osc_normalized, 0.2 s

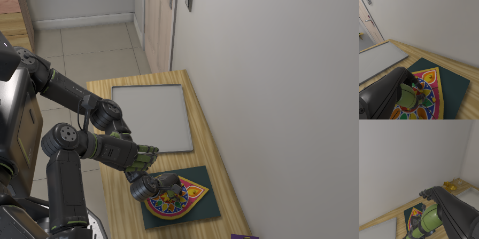R 387 -75 449, 33 66 -68, 87 -50 -6, 96, tips 15 -12 123, 21 106 124, 4 106 125, -13 107 122, -28 104 102. L 541 -13 36, 42 -16 -89, -35 -94 1, 5, tips 15 -33 124, 16 -62 125, 7 -44 65, -10 -42 58, -22 -41 53. Base. Camera 390 -673 1264, 12 63 -77, 99 -9 8

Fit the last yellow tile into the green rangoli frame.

[0.000, 0.000, 0.000, 0.000, 0.000, 0.000, -1.00, 0.000, 0.000, 0.000, 0.000, 0.000, 0.000, 0.000, 0.000, 0.000, 0.000, 0.000, 0.000, 0.000, 0.000, 0.000, -0.008, 0.001, 0.084, 0.000, 0.000, 0.000, 0.72, 0.000, 0.000, 0.000, 0.000, 0.000, 0.000, 0.000, -0.005, 0.003, 0.000, 0.006, 0.008, 0.000, 0.001, 0.008, 0.000, 0.000, 0.000]
